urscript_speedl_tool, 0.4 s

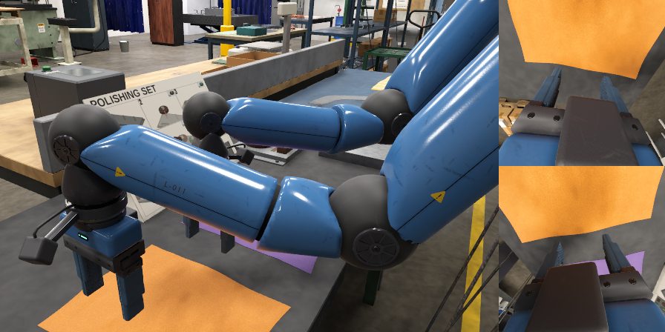R -62 400 576, 0 100 0, -84 0 54, 70. L -176 374 400, 0 100 0, 84 0 -54, 70. Base. Camera 487, 1 41 91, 100 -2 0

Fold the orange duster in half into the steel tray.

speedl(in_tool([0.020, -0.006, 0.105, 0.01, 0.00, -0.07]), a=5) # right
rq_move(66) # right
speedl(in_tool([-0.014, 0.025, 0.162, -0.01, 0.00, -0.08]), a=5) # left
rq_move(66) # left
set_base([0.000, 0.000, 0.000])
